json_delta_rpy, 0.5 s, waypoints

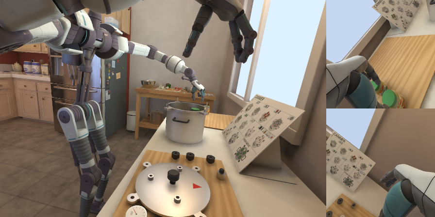R 687 -436 1268, -1 0 -100, 99 12 -1, 119, tips 21 -14 152, 34 129 154, 9 130 155. L 690 502 988, 6 9 -99, -85 53 0, 36, tips 21 -19 153, 22 -97 155, 8 -54 93. Base. Camera 646 -895 1213, -18 96 -24, 98 20 8

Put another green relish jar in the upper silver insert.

{"right": {"position": {"x": 0.5, "y": -0.6, "z": -0.3}, "thumb": {"thumb_x": -0.2, "thumb_y": 0.2, "thumb_z": 0.1}, "middle": {"middle_x": -0.6, "middle_y": 0.0, "middle_z": 0.0}}, "left": {"position": {"x": 2.5, "y": 1.6, "z": -43.2}, "rotation": {"roll": 0.4, "pitch": -0.2, "yaw": 0.2}, "grip": 0.31, "thumb": {"thumb_x": -0.1, "thumb_y": -0.1, "thumb_z": 0.0}, "index": {"index_x": -0.4, "index_y": -0.7, "index_z": 0.0}, "middle": {"middle_x": 0.0, "middle_y": -0.1, "middle_z": 0.2}}, "base": {"forward": -0.1, "left": -0.1, "turn_left": 0.0}}
